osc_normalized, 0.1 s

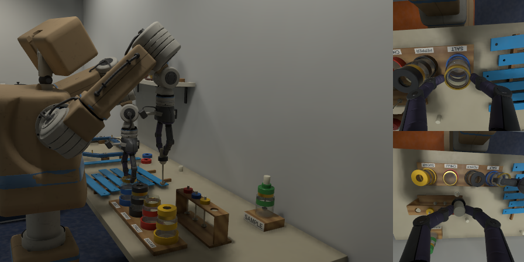R 355 -107 251, 2 6 -100, 0 100 6, 14, tips 0 -15 144, 0 16 145. L 306 79 114, 0 -1 -100, 0 100 -1, 47, tips 0 30 146, 0 -34 146. Base. Camera -126 -1146 527, 49 85 -18, 87 -49 4

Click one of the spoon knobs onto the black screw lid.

[0.000, 0.000, 0.000, 0.000, 0.000, 0.000, 0.99, 0.000, 0.000, 0.000, 0.000, 0.000, 0.000, 0.001, 0.000, -0.024, 0.000, 0.000, 0.000, 0.49, 0.000, 0.000, 0.000, 0.000, 0.000, 0.000, 0.000, 0.000, 0.000]
